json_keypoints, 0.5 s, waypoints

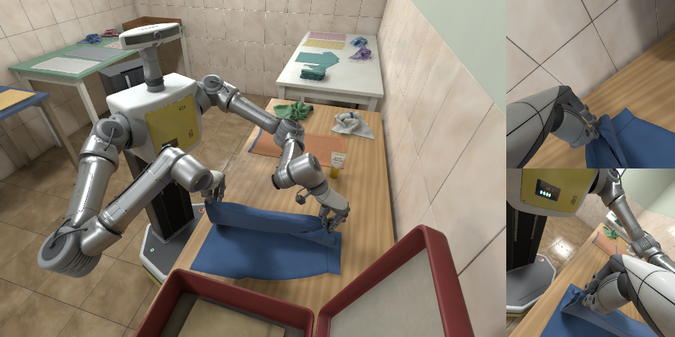R 427 -112 172, 0 1 -100, -36 93 1, 0, tips 17 41 135, 26 54 136, 8 54 136, -11 51 131. L 778 70 129, -1 0 -100, -93 -37 1, 0, tips 17 -40 135, 25 -54 136, 3 -52 134, -11 -49 131. Base. Camera 935 -513 834, -49 59 -64, 77 63 0
{"right": {"points": [426.7, -112.7, 292.5, 430.4, -121.2, 172.4, 423.1, -102.5, 172.6], "thumb": [16.9, 41.2, 134.7], "index": [25.8, 53.5, 135.6], "middle": [7.7, 53.8, 135.9], "ring": [-11.0, 51.2, 131.1]}, "left": {"points": [779.3, 69.3, 248.6, 768.6, 66.1, 128.7, 787.2, 73.4, 128.5], "thumb": [16.7, -39.9, 134.8], "index": [25.5, -54.0, 135.7], "middle": [2.5, -51.9, 134.2], "ring": [-11.2, -49.1, 130.6]}, "base": [0.0, 0.0, 0.000]}

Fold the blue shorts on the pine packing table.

{"right": {"points": [430.3, -121.3, 285.8, 434.0, -130.4, 165.8, 426.8, -111.8, 165.8], "thumb": [22.9, 85.6, 109.6], "index": [18.3, 29.2, 122.4], "middle": [5.1, 39.9, 127.7], "ring": [-11.0, 51.3, 131.8]}, "left": {"points": [781.7, 63.6, 243.8, 771.5, 59.9, 123.9, 790.1, 67.3, 123.7], "thumb": [23.1, -84.2, 110.5], "index": [18.9, -29.2, 123.4], "middle": [5.7, -41.3, 128.1], "ring": [-11.0, -51.4, 131.6]}}
